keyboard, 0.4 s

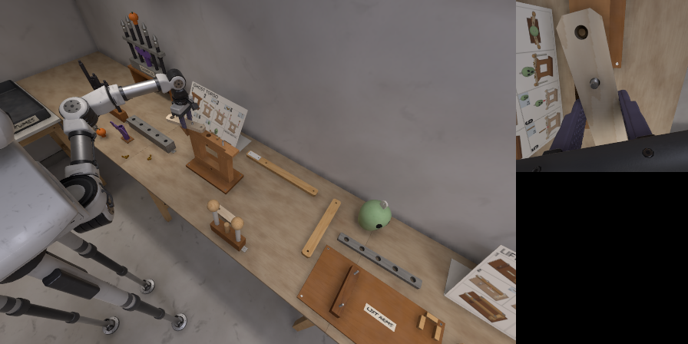R -305 754 864, 0 100 0, -38 0 -92, 39. Base. Camera 1050, 4 79 61, 100 -5 0

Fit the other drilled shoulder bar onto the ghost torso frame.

> r4 z15
